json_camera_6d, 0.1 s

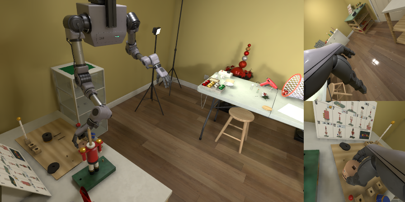R -412 264 1087, -2 96 28, -98 3 -20, 46, tips 15 13 124, 23 74 126, 5 74 126, -12 42 57, -27 39 53. L 86 -142 1531, 8 85 52, -65 -36 68, 96, tips 15 12 123, 26 -105 124, 5 -106 125, -16 -106 122, -40 -102 103. Base. Camera 898, 7 -85 -51
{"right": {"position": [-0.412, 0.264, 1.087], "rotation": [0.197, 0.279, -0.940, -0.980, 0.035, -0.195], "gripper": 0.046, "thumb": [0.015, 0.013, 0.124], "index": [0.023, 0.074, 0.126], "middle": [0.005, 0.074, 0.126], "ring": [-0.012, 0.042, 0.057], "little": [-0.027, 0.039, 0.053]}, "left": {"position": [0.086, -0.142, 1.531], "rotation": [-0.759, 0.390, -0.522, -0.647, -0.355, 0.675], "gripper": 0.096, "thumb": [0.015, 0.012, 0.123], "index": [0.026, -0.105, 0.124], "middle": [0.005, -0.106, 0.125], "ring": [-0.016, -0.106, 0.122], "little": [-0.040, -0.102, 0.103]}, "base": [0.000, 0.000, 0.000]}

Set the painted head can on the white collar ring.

{"right": {"position": [-0.406, 0.217, 1.054], "rotation": [0.351, 0.267, -0.898, -0.936, 0.120, -0.330], "gripper": 0.032, "thumb": [0.017, 0.043, 0.118], "index": [0.022, 0.059, 0.122], "middle": [0.005, 0.059, 0.121], "ring": [-0.012, 0.042, 0.056], "little": [-0.027, 0.039, 0.052]}, "left": {"position": [0.086, -0.142, 1.531], "rotation": [-0.759, 0.390, -0.522, -0.647, -0.355, 0.675], "gripper": 0.096, "thumb": [0.015, 0.012, 0.123], "index": [0.026, -0.105, 0.124], "middle": [0.005, -0.106, 0.125], "ring": [-0.016, -0.106, 0.122], "little": [-0.040, -0.102, 0.103]}, "base": [0.000, 0.000, 0.000]}
